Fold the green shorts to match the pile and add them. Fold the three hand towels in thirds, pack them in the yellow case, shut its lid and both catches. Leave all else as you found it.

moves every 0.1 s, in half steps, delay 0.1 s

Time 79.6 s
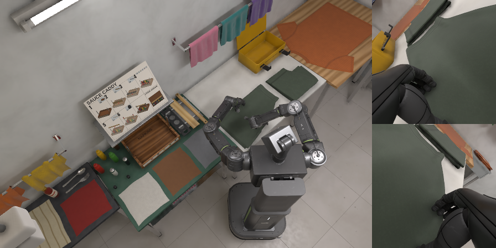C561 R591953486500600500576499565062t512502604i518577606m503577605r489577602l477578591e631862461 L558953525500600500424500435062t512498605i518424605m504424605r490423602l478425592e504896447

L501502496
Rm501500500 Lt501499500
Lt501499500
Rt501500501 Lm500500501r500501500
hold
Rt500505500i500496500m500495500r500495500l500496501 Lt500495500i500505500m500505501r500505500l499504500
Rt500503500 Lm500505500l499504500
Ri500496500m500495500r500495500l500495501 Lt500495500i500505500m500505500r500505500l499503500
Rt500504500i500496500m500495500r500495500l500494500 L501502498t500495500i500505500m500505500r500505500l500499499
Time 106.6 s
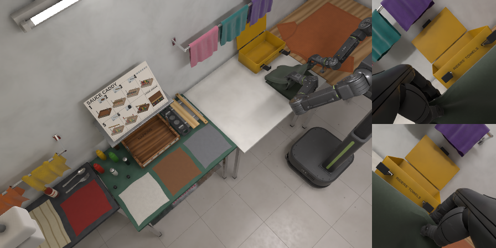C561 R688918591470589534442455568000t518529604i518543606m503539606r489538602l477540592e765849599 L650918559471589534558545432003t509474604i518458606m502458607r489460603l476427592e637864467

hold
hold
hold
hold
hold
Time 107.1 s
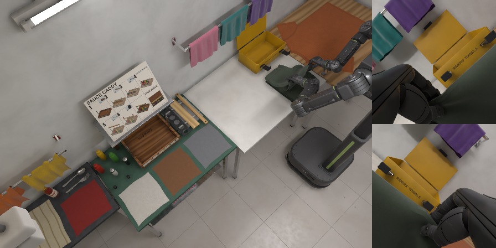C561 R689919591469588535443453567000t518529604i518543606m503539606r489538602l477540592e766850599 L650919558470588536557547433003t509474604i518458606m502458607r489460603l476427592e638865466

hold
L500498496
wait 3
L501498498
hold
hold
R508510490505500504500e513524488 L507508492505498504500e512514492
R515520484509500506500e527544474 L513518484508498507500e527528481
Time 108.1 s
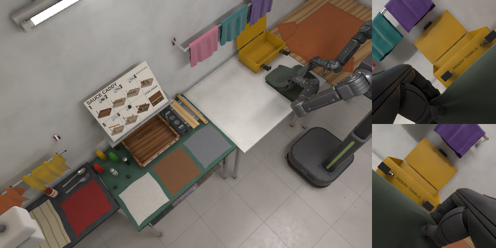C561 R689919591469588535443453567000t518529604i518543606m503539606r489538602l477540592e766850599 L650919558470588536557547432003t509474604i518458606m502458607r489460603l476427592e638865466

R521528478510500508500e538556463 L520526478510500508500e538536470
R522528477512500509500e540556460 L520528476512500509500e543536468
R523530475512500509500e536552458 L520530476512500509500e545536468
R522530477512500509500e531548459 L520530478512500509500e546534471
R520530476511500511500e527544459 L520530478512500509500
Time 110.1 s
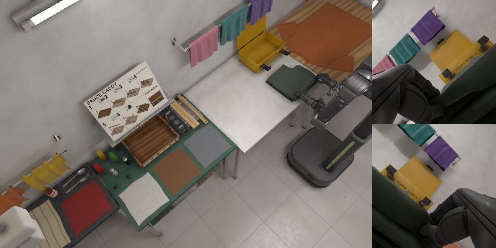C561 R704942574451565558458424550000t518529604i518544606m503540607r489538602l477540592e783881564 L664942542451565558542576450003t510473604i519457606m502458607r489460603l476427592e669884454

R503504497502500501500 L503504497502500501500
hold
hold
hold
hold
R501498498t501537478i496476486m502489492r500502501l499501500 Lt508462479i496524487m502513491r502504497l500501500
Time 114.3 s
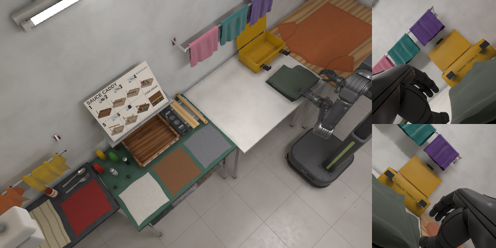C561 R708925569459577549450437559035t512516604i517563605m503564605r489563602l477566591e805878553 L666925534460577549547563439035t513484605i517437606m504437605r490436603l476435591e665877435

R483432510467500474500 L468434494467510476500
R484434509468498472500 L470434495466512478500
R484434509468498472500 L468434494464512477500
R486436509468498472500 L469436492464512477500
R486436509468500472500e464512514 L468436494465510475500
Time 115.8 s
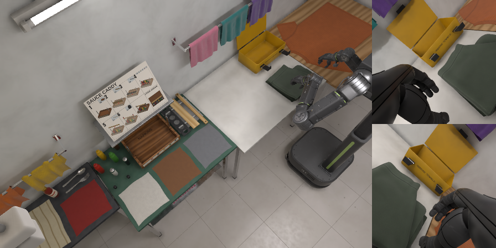C561 R702898572497600503435496576035t512516604i517563605m503564605r489563602l477566591e773885511 L652896530500600500548500412035t513484605i517437606m504437605r490436603l476435591e634854439

hold
hold
L501500498 B500503500
B500507500
B500512500
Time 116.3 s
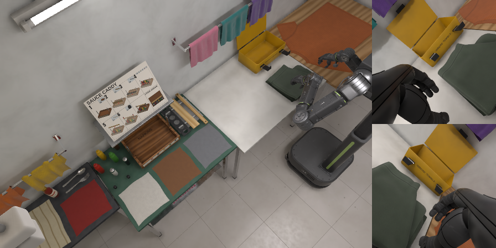C561 R701898571497600503435496576035t512516604i517563605m503564605r489563602l477566591e773885511 L651896529500600500548500412035t513484605i517437606m504437605r490436603l476435591e634854439

B501517500
B501522500
B501526500
B500530500
B501535500
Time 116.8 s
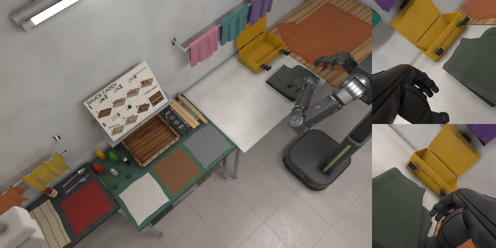C561 R692898564497600503435496576035t512516604i517563605m503564605r489563602l477566591e763885503 L642896522500600500548500412035t513484605i517437606m504437605r490436603l476435591e624854431

R503498499 B501539499
B501543499
B501546500
B501550500
B501553500
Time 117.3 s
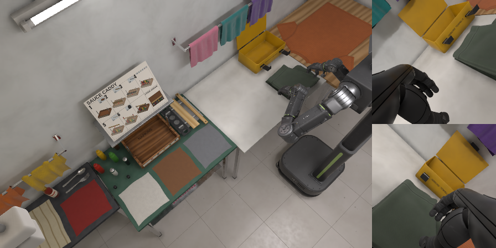C561 R674898549497600503435496576035t512516604i517563605m503564605r489563602l477566591e745885488 L624896507500600500548500412035t513484605i517437606m504437605r490436603l476435591e606854416

B501556499
B502558499
B502561500
B502563500
B501565500
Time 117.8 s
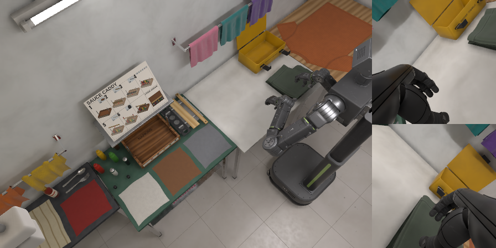C561 R653898532497600503435496576035t512516604i517563605m503564605r489563602l477566591e726885473 L603896490500600500548500412035t513484605i517437606m504437605r490436603l476435591e587854401

B501567499
B502568499
B502568499
B502569500
B501569500
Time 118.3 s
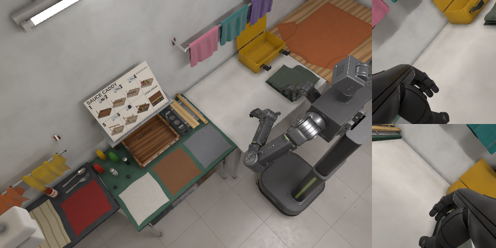C561 R623898507497600503435496576035t512516604i517563605m503564605r489563602l477566591e694885446 L573896465500600500548500412035t513484605i517437606m504437605r490436603l476435591e555854374

B502569500
B502568499
B502568499
B501567500
B501565500
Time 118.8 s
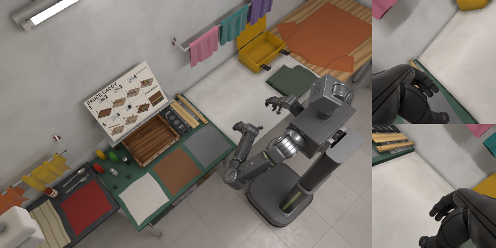C561 R598898487497600503436496576035t512516604i517563605m503564605r489563602l477566591e672885428 L548896445500600500547500412035t513484605i517437606m504437605r490436603l476435591e532854356

B501563500
B502561499
B502559499
B501556499
B501553500
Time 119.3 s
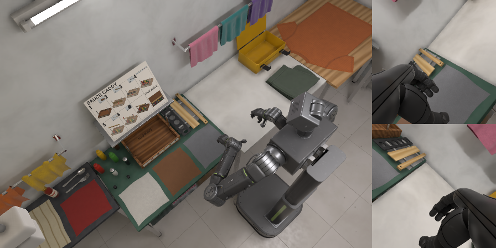C561 R571898464497600503436496577035t512516604i517563605m503564605r489563602l477566591e642885403 L521896423500600500547500412035t513484605i517437606m504437605r490436603l476435591e502854332

B501550500
B501547500
B501543500
B501539500
B501535500
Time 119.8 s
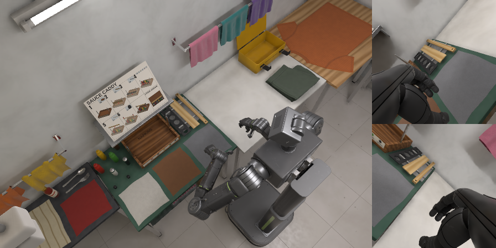C561 R552898449497600503436496577035t512516604i517563605m503564605r489563602l477566591e623885388 L502896407500600500547500412035t513484605i517437606m504437605r490436603l476435591e484854317

B501531499
B501527499
B501522500
B500517500
B500513500
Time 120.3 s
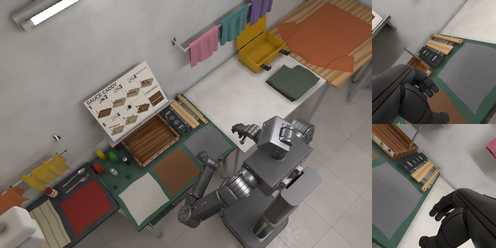C561 R542898441497600503436496577035t512516604i517563605m503564605r489563602l477566591e613885380 L492896399500600500547500412035t513484605i517437606m504437605r490436603l476435591e473854309

B500508500
hold
hold
hold
R503502499 L503502499
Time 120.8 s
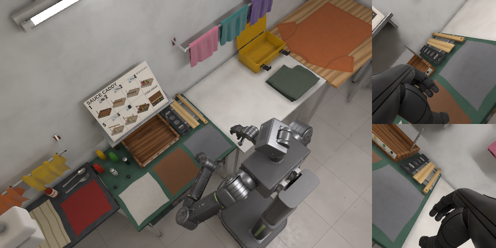C561 R541898440497600503436496577035t512516604i517563605m503564605r489563602l477566591e611885379 L490896398500600500547500412035t513484605i517437606m504437605r490436603l476435591e472854308

R501512498e498512499 L501512498e499510497
R501526498e500528500 L501526498e500526500
R503542499e500544500 L503542499e500544500
R504556500e503552499 L504556500e503554499
R504566500e505554498 L504564500e503558499
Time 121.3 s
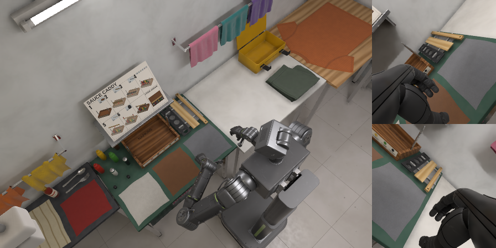C561 R541904440497600503436496577035t512516604i517563605m503564605r489563602l477566591e612891378 L490903398500600500547500412035t513484605i517437606m504437605r490436603l476435591e472860307

R504564500e504554500 L504562500e503558499
R503558499e502554501 L503556499e502556501
R503552499e500554500 L503554499e500554500
R502552501e499554502 L503552499e500554500
R502552501e497554501 L503552499e500554500
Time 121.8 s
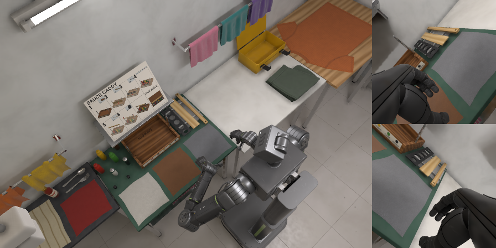C561 R541917440497600503436496577035t512516604i517563605m503564605r489563602l477566591e612902378 L490915398500600500547500412035t513484605i517437606m504437605r490436603l476435591e472872307

R502554501e500554500 L503552499e500554500
R503552499e498554499 L504550500e500554500
R503552499e500554500 L504552500e500554500
R503552499e500554500 L502552501e500554500
R504550500e499554502 L502550501e499552502
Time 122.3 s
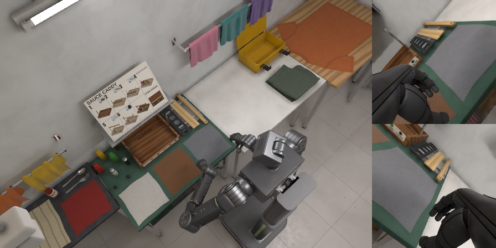C561 R541927440497600503436496577035t512516604i517563605m503564605r489563602l477566591e612911378 L491925398500600500547500412035t513484605i517437606m504437605r490436603l476435591e472881307

R504540500e495554502 L502540501e497550501
R503526499e493542502 L503526499e497536501
hold
hold
hold
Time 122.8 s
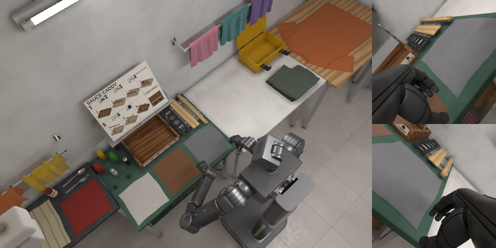C561 R541933440497600503436496577035t512516604i517563605m503564605r489563602l477566591e611921379 L490932398500600500547500412035t513484605i517437606m504437605r490436603l476435591e472890307

hold
R500498500
R486490499500498504500e497504512
R459476495501492513500e494508532
R426458486503486525500e488514558
R396438476502478533500e481516587
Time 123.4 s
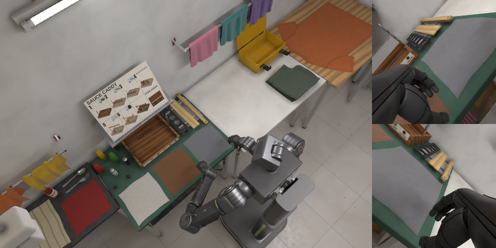C561 R537931439493600504434493575035t512516604i517563605m503564605r489563602l477566591e611921380 L490932398500600500547500412035t513484605i517437606m504437605r490436603l476435591e472890307

R376424459500472537500e472514614
R369418439498466538500e465506641
R378424423497460533500e464496662
R394442415495458524500e461478680
R420470419496460511500e463456692
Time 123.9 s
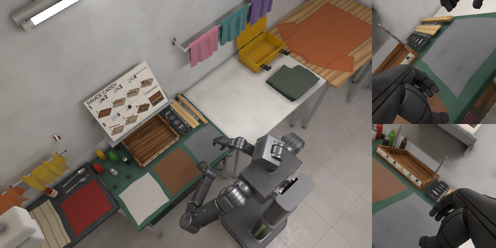C561 R508915426468595499422474557035t512516604i517563605m503564605r489563602l477566591e603923411 L490932398500600500547500412035t513484605i517437606m504437605r490436603l476435591e472890307

R449502439494468498500e466432695
R479534470495478485500e475408692
R506556513495494474500e483390683
R529568557498508467500e495374666
R546568596499524465500e505368644
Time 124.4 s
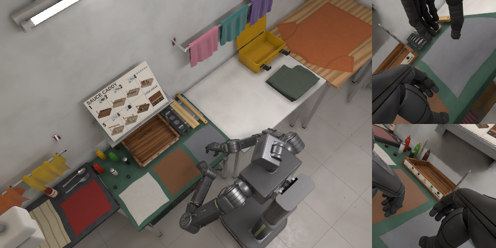C561 R503921421478597494413484547035t512516604i517563605m503564605r489563602l477566591e597905449 L490932398500600500547500412035t513484605i517437606m504437605r490436603l476435591e472890307

R558560624501534466500e514366622
R564546637503542471500e521374599
R565530635503544475500e524388576
R560516621503542482500e522408554
R549506595503534486500e518430535
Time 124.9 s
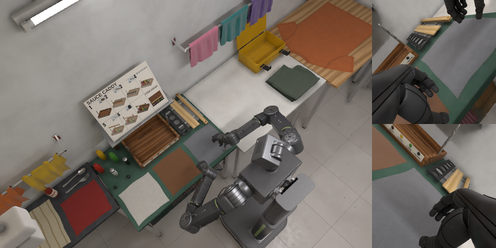C561 R514931445495600498426498567035t512516604i517563605m503564605r489563602l477566591e600884467 L490932398500600500547500412035t513484605i517437606m504437605r490436603l476435591e472890307

R533502563504522491500e511454522
R519500533502512494500e504476510
hold
hold
hold
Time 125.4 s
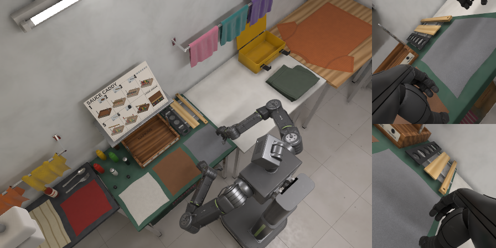C561 R519931456500600500435500576035t512516604i517563605m503564605r489563602l477566591e602875471 L490932398500600500547500412035t513484605i517437606m504437605r490436603l476435591e472890307

hold
R501504498t500495500i500504500m500504500r500505500l500504500 L497504523500496500500t500505500i500495500m500496500r500496500l501496500
R501508498e495492502 L493508545500490500500
R501512498e492488503 L489510565500486500500l500496500
R503514499e492488503 L490512569500486500500t500501500
R503514499i500501500e495494502 L489512571500486500500l500499500
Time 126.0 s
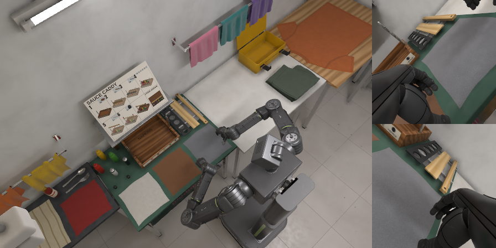C561 R519933456500600500435500576044t512511604i517567605m503567605r489568602l477569591e601873472 L489934407500600499553499415044t512489605i517432606m504433605r490433603l477430592e474896316

R503514499 L490512569502486501500
R503512499 L488510568502484501500e502514576
R503512499 L488512568501484503500e491496578
R501514498 L488512568501484503500e484484580
R501516498 L489512567502486501500e490486574
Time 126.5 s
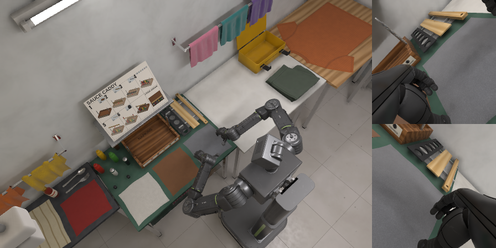C561 R519936456500600500435500576044t512511604i517568605m503568605r489568602l477569591e601874472 L486937421500600499562500421044t512489605i517432606m504433605r490433603l477430592e474898332

R501520498 L492518546e497494551
R503524499 L497524525
R503528499 L500528504500498500500
R503530499 L501530498
R501532498 L501532498
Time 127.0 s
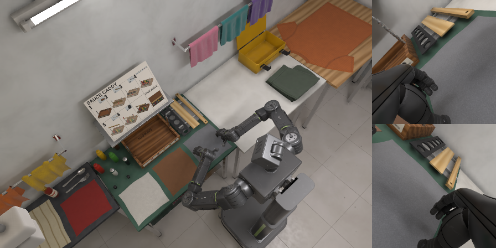C561 R519941456500600500435500576044t512511604i517568605m503568605r489568602l477569591e601877470 L485942427500600500565500424044t512489605i517432606m504433605r490433603l477430592e474898338

R501532498 L501530498
R501526498 L501524498
R503518499 L503518499
R503514499 L503514499
R501510498 L501512498
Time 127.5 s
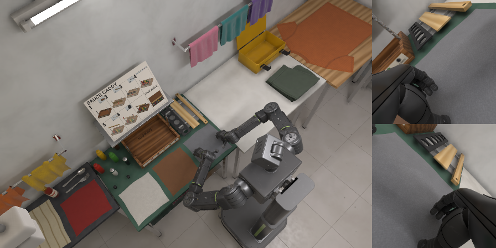C561 R520947456501600500435501576044t512511604i517568605m503568605r489568602l477569591e600879469 L485947428500600500565500424044t512489605i517432606m504433605r490433603l477430592e475900337

hold
hold
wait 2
R503504499 L503502499
R503506499 L503506499
R503506499
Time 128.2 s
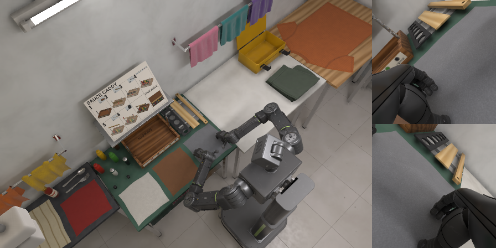C561 R519948456500600500435500576044t512511604i517568605m503568605r489568602l477569591e600880469 L485948427500600500565500424044t512489605i517432606m504433605r490433603l477430592e476901337

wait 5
L500502500
Li501501500
hold
hold
R500502500
R500504500 L501504498
hold
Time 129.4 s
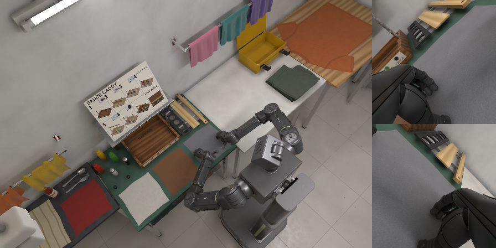C561 R519949456500600500435500576044t512511604i517567605m503567605r489568602l477569591e600881469 L484949428500600500565500424044t513489605i518433605m504433605r490433603l477430592e476901337

Ri501500500
R501504498500500500500
Rm500501501 Li500500499
hold
Rt501501500
R500504500t500505500i500495500m500495500r500495500l500494500 L500504500t500495500i500505501m500504501r500505500l500506500
L499504502
R499504502t500505500r500495500l500494500 L499504504r500506500l500505500
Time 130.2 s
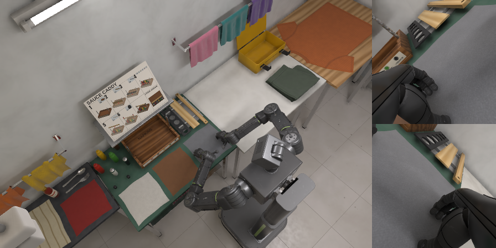C561 R519949456500600500435500576043t512511604i518566605m503566605r489566602l477566591e600881469 L484949428500600500565500424041t513488605i518435605m503433605r490435603l477433592e476901337

R499504502t500505500i500495500m500495500r500495500l500494500 L499506504t500495500i500505500m500505500r500506500l500505500
R499504504i500495500m500495500r500495500l500494500 L499506502t500495500i500506500m500505500r500506500l500505500
R497504503t500505500i500495500m500495500r500495500l500495500 L499506502i500506500m500505500r500506500l500505500
R497504503t500506500i500494500m500495500r500495500l500495500 L497506503t500494500i500507500m500505500r500506500l500505500
R497504503i500494500m500495500r500495500l500495500 Lt500493500i500507500m500506500r500506500l500505500
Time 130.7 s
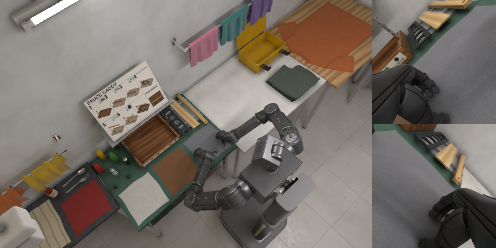C561 R519949457500600500435500576036t512513605i518561606m503561605r489558602l477557591e600881469 L484949429500600500565500424033t513485605i518440606m503439605r490444603l477441592e476901338

R497504503t500506500i500494500m500495500r500495500l500495500 L497506503t500493500i500508500m500505500r500506500l500505500
R497504503t500507500i500493500m500495500r500495500l500495500 L499506504t500492499i500509499m500506500r500506499l500505500
R499504504t500507500i500493500m500495500r500495500l500495500e493494502 Lt500492499i500510499m500506500r500506499l500505500
R499504504t500508499i500492499m500495500r500495500l500495500 L499506502i500504499m500506500r500506500l500505500
R499506502t500508499i500492499m500495500r500495500l500495500 L499506502t500495500m500506500l500505500
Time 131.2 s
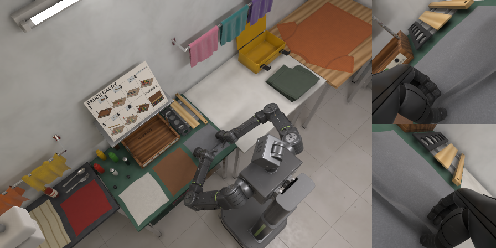C561 R518949458500600500435500576022t512521605i518555606m503553605r489550602l476549592e599880469 L483949430500600500565500424015t513476604i518446607m503448606r490454602l476449592e476900339

R499506502t500507500i500497499m500495500r500495500l500495500 Lt500496500m500506500r500505500l500505500
R499504502m500495500r500495500l500495500 L499506502t500496500m500506499r500505500l501505500
R499504502t500505500m500494500r500495500l501495500 L499506502t500495500m500501500r500505500l501505500
Rt500507500r500495500l501496500 Lt500495500l500505500
Rt500508499m500499499r500495500 L500506500t500493500l500504500
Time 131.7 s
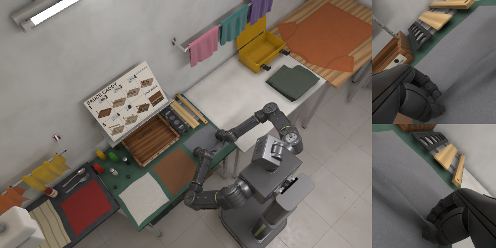C561 R517949459500600500435500576010t512528605i518552605m503548606r489543602l477542592e599879469 L482949430500600500565500424008t513471605i518448605m503453606r490461603l477457592e476900340

R500506500t500508499 Lt501490497i499505499m500504499r500496499l500498500
Rt500506499m500497499r501503500l500502500 Lt503473488i499515495m500509496r500497500l500498500
Rt502520492i499492497m500493497l500505500 Lt506461476i499522491m501513494
Rt504534481i499483493m501489495r500503500l500504500 Lt506463474i499521490m501513494
Rt507542471i499479490m501487493
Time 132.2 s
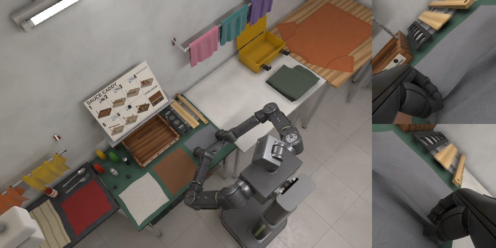C561 R517949459500600500435500576000t514536604i517549604m503545605r490543602l477543592e598879469 L482949431500600500565500424000t514464604i517453605m505456605r490459603l476457592e476900340

R501502498t505536474m501488494
Li499521489r500501500l500501500
hold
Rt504534475 Lt505465475
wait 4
Rt504533476
hold
hold
hold
